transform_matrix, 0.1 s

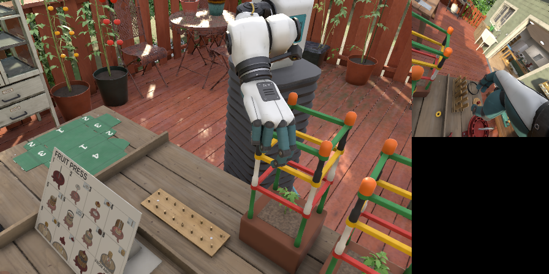R 646 -540 499, 15 -8 -99, 98 -10 15, 38, tips 15 20 124, 24 73 125, 7 73 125, -10 40 66, -21 39 59. Base. Camera 991 -854 869, -72 36 -59, 45 89 0
matrix: 0.115 0.983 0.146 0.646 0.991 -0.103 -0.084 -0.540 -0.068 0.155 -0.986 0.499; gripper: 0.038; thumb: 0.015 0.020 0.124; index: 0.024 0.073 0.125; middle: 0.007 0.073 0.125; ring: -0.010 0.040 0.066; little: -0.021 0.039 0.059
base: 0.000 0.000 0.000

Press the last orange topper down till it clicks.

done
